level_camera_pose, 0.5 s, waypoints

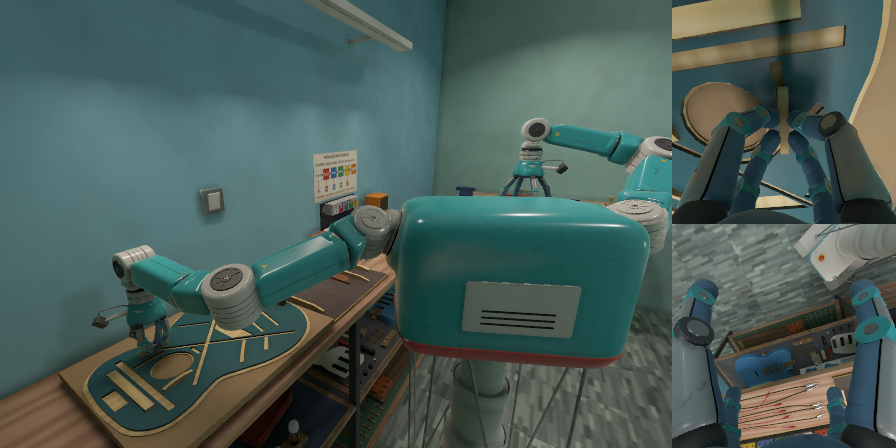R 592 210 958, 0 100 0, -99 0 14, 126, tips 0 -73 123, 72 0 123, 0 72 123, -72 0 123. L -453 484 641, 1 100 0, -100 1 -6, 12, tips 0 12 124, 13 0 124, 0 -13 124, -14 0 124. Base. Camera 556, 0 28 96, 100 2 0
R648552490500600500401500514126t500500500i500500500m500500500r500500500 L387621410501600500400501494012t500500500i500500500m500500500r500500500 B500500500

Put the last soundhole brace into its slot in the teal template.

R648553490 L384621407500600500402500482000t500496498i496501498m500505498r503501499
